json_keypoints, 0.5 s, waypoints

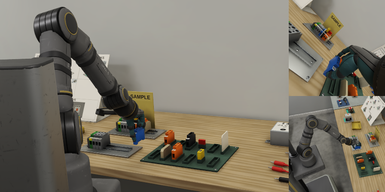R 542 -54 76, 22 -4 -98, 94 -25 22, 37, tips 13 6 104, 13 72 105, 6 38 53. Base. Camera -842 -444 555, 94 25 -24, 24 -97 -7
{"arm": {"points": [516.0, -48.5, 192.8, 515.4, -46.4, 69.5, 568.8, -60.7, 82.1], "thumb": [12.5, 5.7, 104.4], "index": [13.1, 71.8, 105.4], "middle": [5.6, 38.0, 52.9]}, "base": [0.0, 0.0, 0.000]}

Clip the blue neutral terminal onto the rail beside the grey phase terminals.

{"arm": {"points": [549.4, 63.4, 172.9, 555.3, 63.3, 51.3, 594.4, 52.9, 60.3], "thumb": [14.2, 25.7, 102.1], "index": [14.6, 52.4, 103.0], "middle": [5.6, 38.0, 52.8]}, "base": [0.0, 0.1, 0.000]}
